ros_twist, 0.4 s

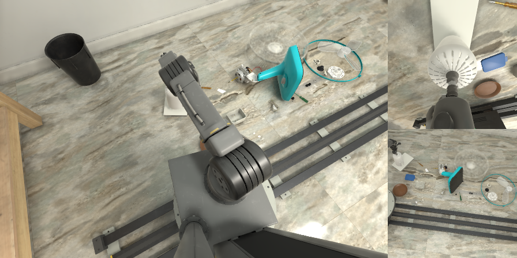R 668 75 215, 0 0 -100, 0 -100 0, 0. Base. Camera -2 136 1057, 40 -11 -91, -27 -96 0

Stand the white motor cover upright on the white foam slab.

twist: {linear: {x: 0.025, y: -0.004, z: -0.011}, angular: {x: 0.00, y: 0.00, z: 0.00}}
gripper: {position: 0.000}
cmd_vel: {linear: {x: 0.000, y: 0.000}, angular: {z: 0.000}}
